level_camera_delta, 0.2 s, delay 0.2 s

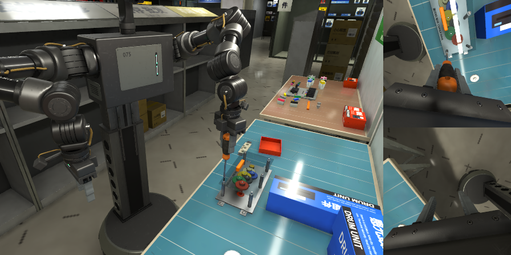R -305 480 522, 0 100 0, -70 0 71, 55. L 132 425 696, 1 100 0, 53 0 -85, 33. Base. Camera 661, 1 45 89, 100 -2 0

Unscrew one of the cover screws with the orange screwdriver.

R500500500 L500505500500580500468 B500500500
